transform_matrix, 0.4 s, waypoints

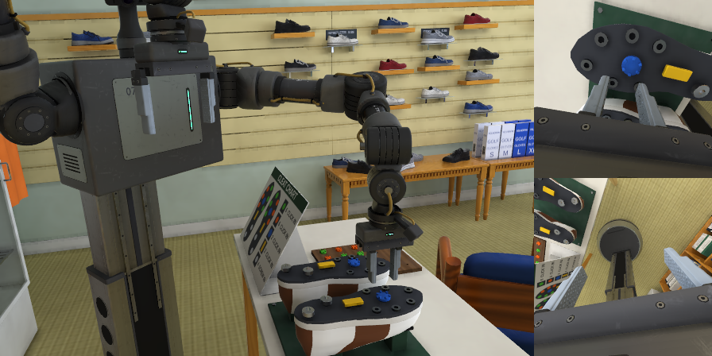R 367 -126 1355, 0 0 -100, 0 -100 0, 110. L 568 215 982, 0 0 -100, -63 -78 0, 39. Base. Camera 908 -529 1442, -64 72 -28, 76 65 -5
right matrix: 1.000 0.000 -0.002 0.367 0.000 -1.000 0.002 -0.126 -0.002 -0.002 -1.000 1.355; gripper: 0.110
left matrix: 0.779 -0.627 0.001 0.568 -0.627 -0.779 0.001 0.215 0.000 -0.002 -1.000 0.982; gripper: 0.039
base: 0.000 0.000 0.000

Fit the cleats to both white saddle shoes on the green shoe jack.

right matrix: 1.000 0.000 0.000 0.366 0.000 -1.000 0.000 -0.125 0.000 0.000 -1.000 1.355
left matrix: 0.779 -0.627 -0.002 0.499 -0.627 -0.779 -0.001 0.338 -0.001 0.002 -1.000 0.990; gripper: 0.031
